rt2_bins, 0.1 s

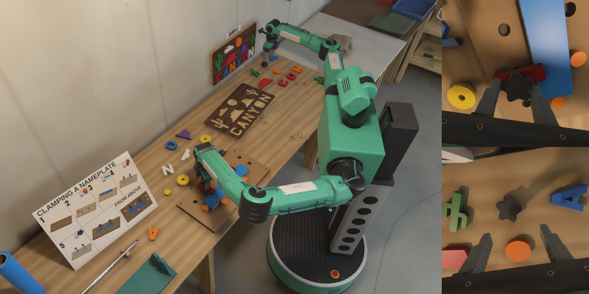R 398 -856 80, 1 1 -100, -48 -88 -1, 70. L 633 158 89, 2 0 -100, -55 84 -1, 43. Base. Camera 428 1086 1397, 9 -66 -75, -99 -14 0

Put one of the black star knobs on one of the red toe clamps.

0 128 128 128 128 128 128 94 128 128 128 129 129 85 178 128 128 128
